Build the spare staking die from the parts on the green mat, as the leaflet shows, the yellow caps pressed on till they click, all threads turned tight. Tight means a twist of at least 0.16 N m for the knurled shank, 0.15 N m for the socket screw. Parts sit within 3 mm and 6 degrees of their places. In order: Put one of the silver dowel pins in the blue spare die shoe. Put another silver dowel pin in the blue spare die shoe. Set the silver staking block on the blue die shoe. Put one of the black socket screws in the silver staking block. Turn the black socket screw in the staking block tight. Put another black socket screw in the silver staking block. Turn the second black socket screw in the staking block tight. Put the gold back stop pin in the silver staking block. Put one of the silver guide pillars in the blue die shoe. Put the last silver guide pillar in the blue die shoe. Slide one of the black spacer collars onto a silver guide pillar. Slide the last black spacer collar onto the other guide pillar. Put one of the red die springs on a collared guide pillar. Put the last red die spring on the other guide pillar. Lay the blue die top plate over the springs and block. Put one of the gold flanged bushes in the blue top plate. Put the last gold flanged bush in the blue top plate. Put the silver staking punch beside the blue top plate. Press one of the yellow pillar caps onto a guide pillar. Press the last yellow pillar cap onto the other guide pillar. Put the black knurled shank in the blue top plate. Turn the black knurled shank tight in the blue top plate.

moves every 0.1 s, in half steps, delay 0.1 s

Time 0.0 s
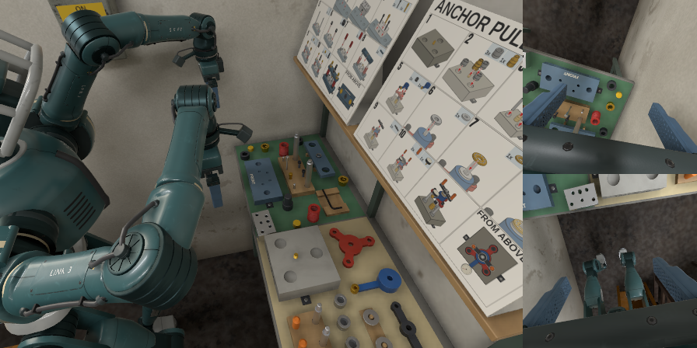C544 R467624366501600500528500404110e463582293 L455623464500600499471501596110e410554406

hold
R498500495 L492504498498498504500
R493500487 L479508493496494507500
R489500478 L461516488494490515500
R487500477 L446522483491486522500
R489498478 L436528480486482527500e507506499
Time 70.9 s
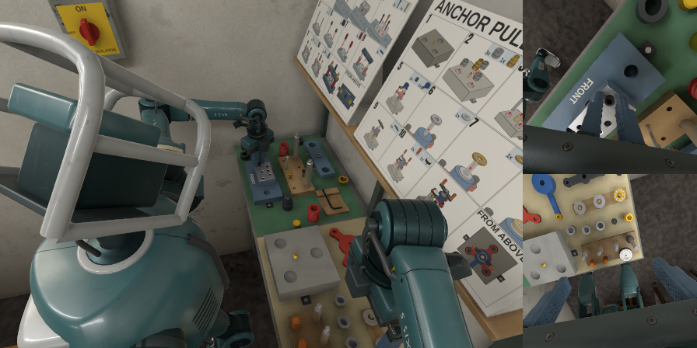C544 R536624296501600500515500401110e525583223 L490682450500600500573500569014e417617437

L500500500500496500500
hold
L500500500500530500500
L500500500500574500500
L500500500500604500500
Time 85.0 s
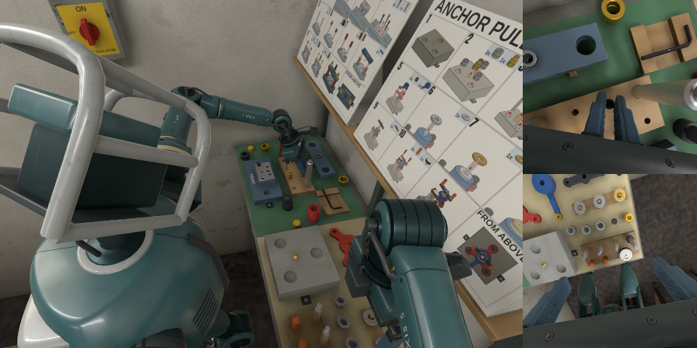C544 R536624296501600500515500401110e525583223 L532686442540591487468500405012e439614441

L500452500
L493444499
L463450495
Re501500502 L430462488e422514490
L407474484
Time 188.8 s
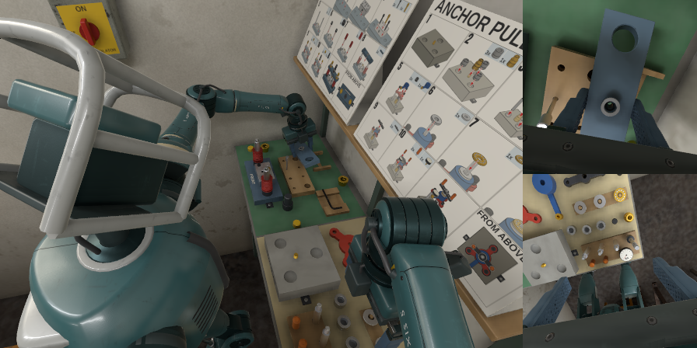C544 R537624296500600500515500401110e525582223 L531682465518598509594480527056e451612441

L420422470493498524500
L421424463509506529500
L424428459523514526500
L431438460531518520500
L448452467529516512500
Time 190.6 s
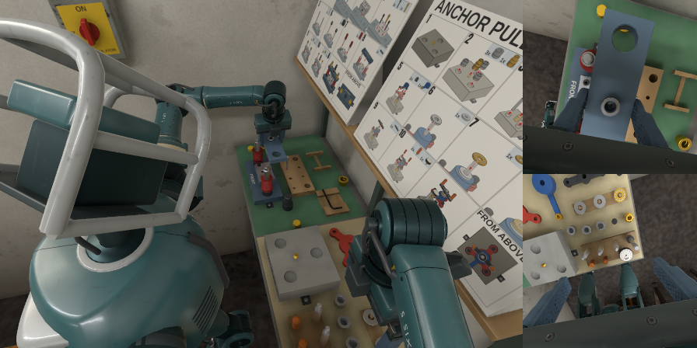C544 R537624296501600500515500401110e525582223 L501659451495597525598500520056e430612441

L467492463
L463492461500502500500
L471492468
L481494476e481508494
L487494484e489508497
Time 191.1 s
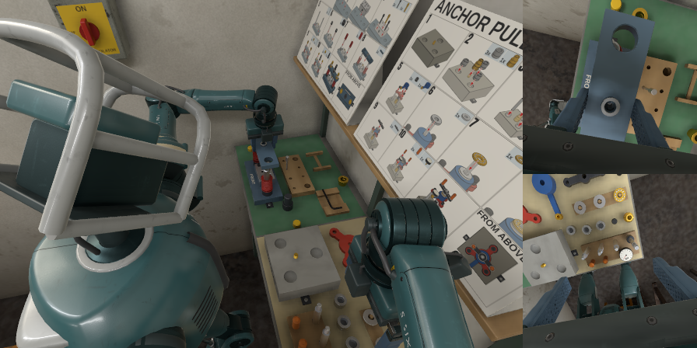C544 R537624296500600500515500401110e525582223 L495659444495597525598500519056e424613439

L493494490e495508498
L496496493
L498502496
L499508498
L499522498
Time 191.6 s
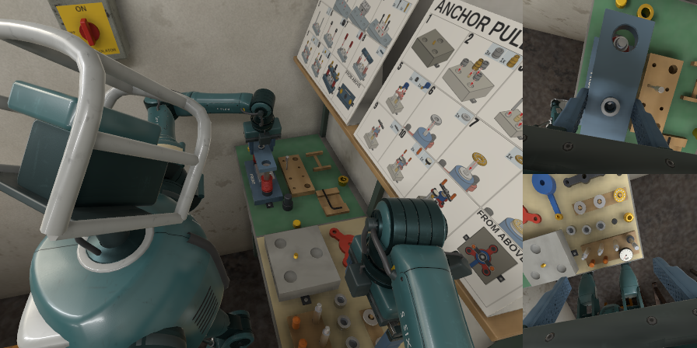C544 R537624296500600500515500401110e525582223 L493661442495597525598500519056e422614439

L499536498
L499542498
L499540498
L501528497
L501516497
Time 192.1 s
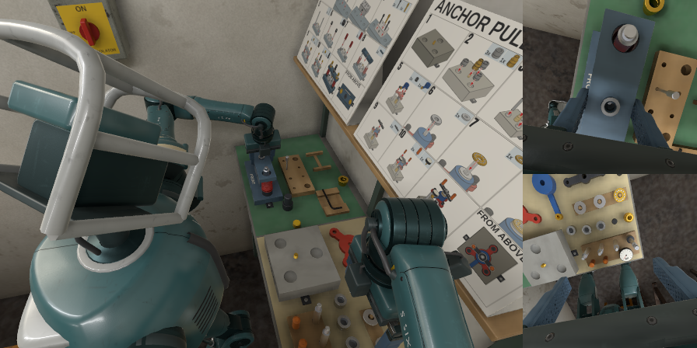C544 R537624296501600500515500401110e525582223 L493673442495597525598500519056e422614439

hold
L498502496
hold
hold
L500492500
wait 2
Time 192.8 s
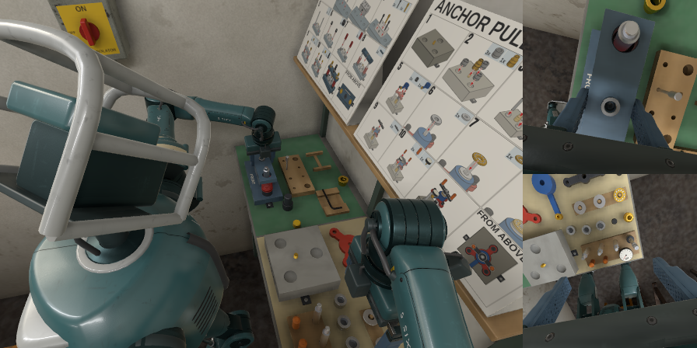C544 R536624296501600500515500401110e525582223 L493673442495597525598500519056e422614439

hold
L499500498500500500510
L499500498500500500508
hold
hold
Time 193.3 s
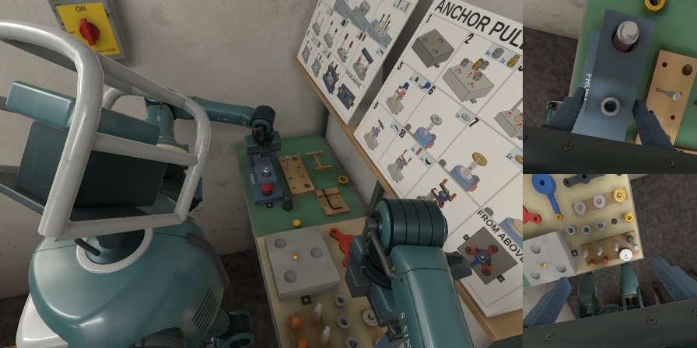C544 R536624296501600500515500401110e525582223 L493673442496597525598499519064e422614439

hold
L499496498
L499490498
L499480498
L499468498
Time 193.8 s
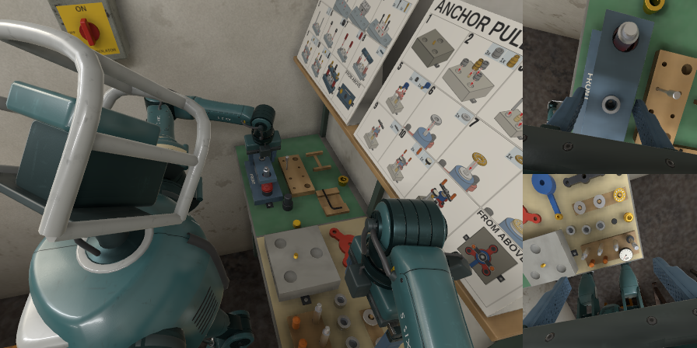C544 R536624296501600500515500401110e525582223 L493672442495597525598500519064e422614439

L496456509500508500500
L489450526500520500500
L483454550502538499500
L483464570503552501483
L488488584505560502500
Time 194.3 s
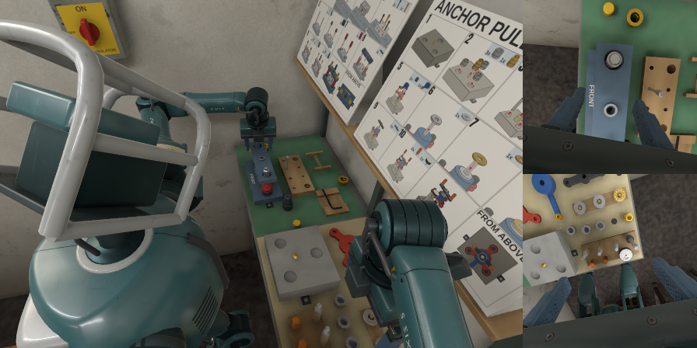C544 R536624296501600500515500401110e525582223 L491661449501596526600499499063e417614438

L499514591507562501500e474510489
L506536592510562497500
L511548589509564495500
L514560581511562494500
L521568573510562493500
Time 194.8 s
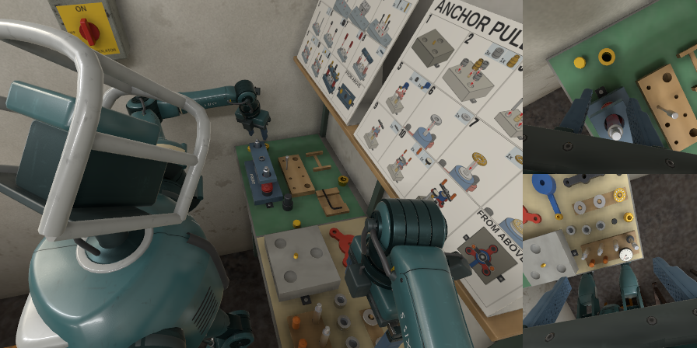C544 R536624296501600500515500401110e525582223 L491667473518595527584500445047e410616435

L524574562509560491500
L526576552506558490500e525504509
L521562539507546492500e528508510
L516544526505532493500
L509524513503518496500
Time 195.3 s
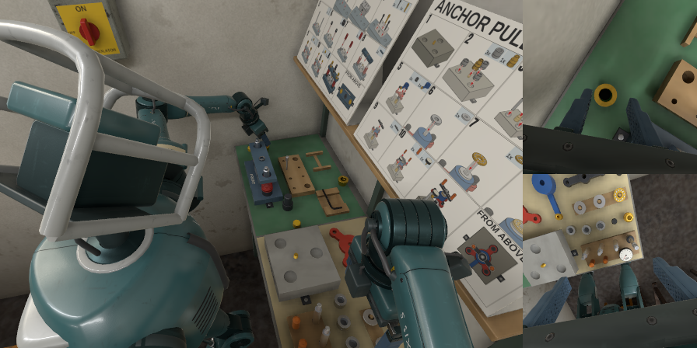C544 R536624296501600500515500401110e525582223 L497685487536591520549500413047e415616437

hold
hold
hold
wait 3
L501502502
hold
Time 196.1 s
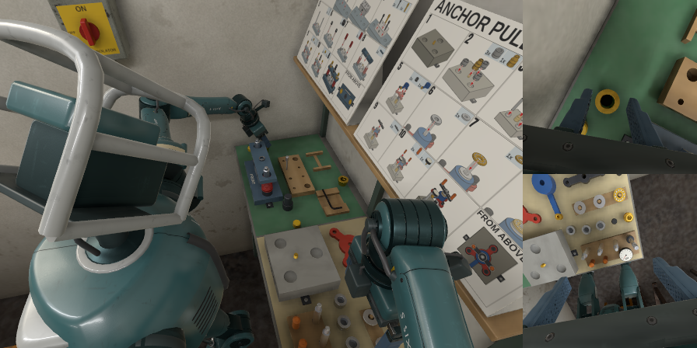C544 R536624296501600500515500401110e525582223 L497687488538591519544500410047e417616437

hold
hold
L500510500
L500522500
L498526501
L498522501
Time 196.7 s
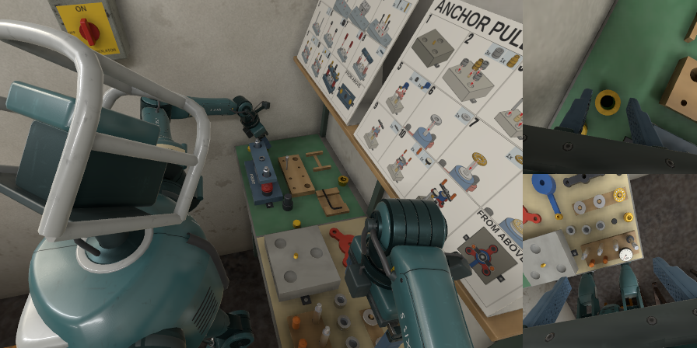C544 R536624296501600500515500401110e525582223 L497689488538591519544500410047e418616438

L500512500
hold
hold
L500500500500500500476
hold
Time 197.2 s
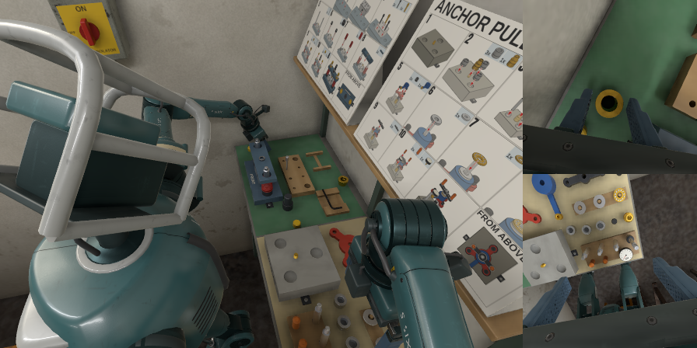C544 R536624296501600500515500401110e525582223 L497692488538591519544500410047e419616438

hold
hold
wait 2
L500496500
L500482500
L500464500
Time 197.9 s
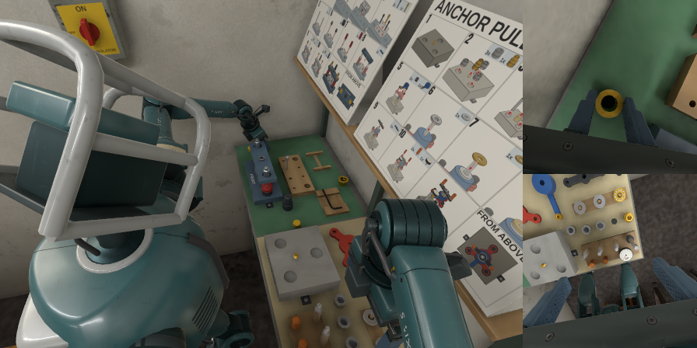C544 R536624296501600500515500401110e525582223 L497692488538591519544500410035e419616438

L499440498
L494422494
L477418478e451512481
L456428460
L441442445
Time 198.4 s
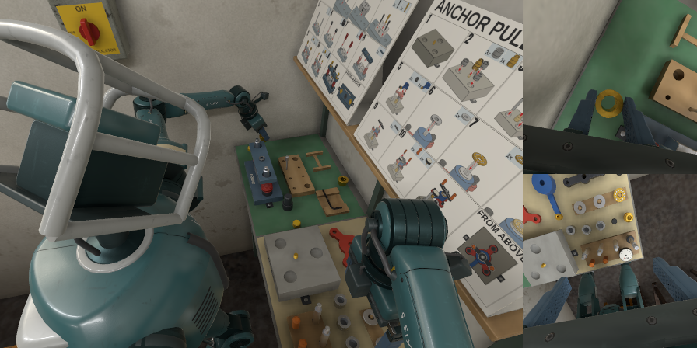C544 R536624296501600500515500401110e525582223 L496678487538591519544500410035e412617436

L437456436
L443458431497500499500
L459454427e445510461
L485452424e469506476
L508454430e485500490
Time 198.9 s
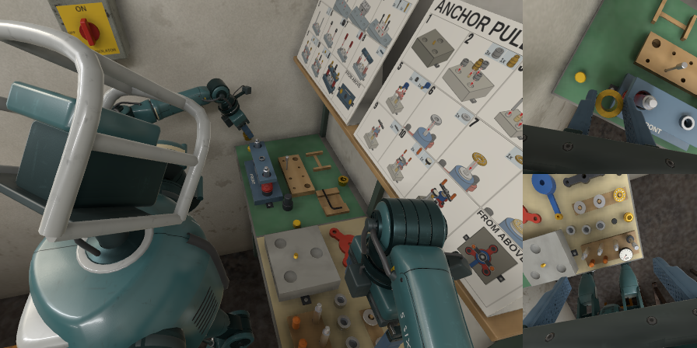C544 R536624296501600500515500401110e525582223 L482664471538590519545500411035e394619425

L515464447e497496499
L512476464e504500503
L508488482e507498505
hold
hold
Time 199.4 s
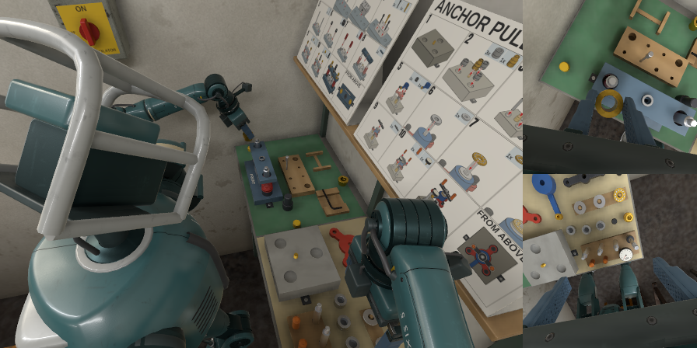C544 R536624296501600500515500401110e525582223 L483654457538591519545500411035e393619424

L500498500
L503500501
L518500508
L533502514
L533502514
